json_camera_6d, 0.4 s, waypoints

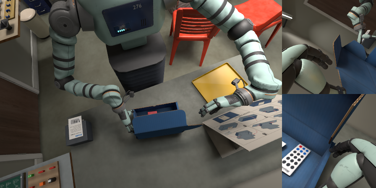R -39 141 722, 39 29 87, 12 92 -36, 81, tips 14 -12 102, 18 91 104, 3 89 105. L 261 73 543, -43 64 64, 85 5 52, 50, tips 13 -8 105, 18 -71 105, 3 -71 105. Base. Camera 803, -11 -36 -93
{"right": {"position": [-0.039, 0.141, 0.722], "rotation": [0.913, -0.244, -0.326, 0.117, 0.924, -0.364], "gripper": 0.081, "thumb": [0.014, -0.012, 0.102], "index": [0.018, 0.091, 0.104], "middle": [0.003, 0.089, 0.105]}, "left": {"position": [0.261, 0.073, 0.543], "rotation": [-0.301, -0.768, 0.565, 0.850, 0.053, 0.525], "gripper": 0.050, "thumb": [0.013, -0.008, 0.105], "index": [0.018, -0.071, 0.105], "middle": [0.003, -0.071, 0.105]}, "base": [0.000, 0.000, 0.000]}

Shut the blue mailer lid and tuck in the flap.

{"right": {"position": [-0.038, 0.147, 0.737], "rotation": [0.919, -0.231, -0.320, 0.112, 0.930, -0.350], "gripper": 0.074, "thumb": [0.009, -0.002, 0.104], "index": [0.014, 0.074, 0.107], "middle": [0.003, 0.090, 0.105]}, "left": {"position": [0.258, 0.124, 0.544], "rotation": [-0.244, -0.900, 0.361, 0.847, -0.017, 0.531], "gripper": 0.050, "thumb": [0.013, -0.008, 0.105], "index": [0.018, -0.071, 0.105], "middle": [0.003, -0.072, 0.105]}, "base": [0.000, 0.000, 0.000]}
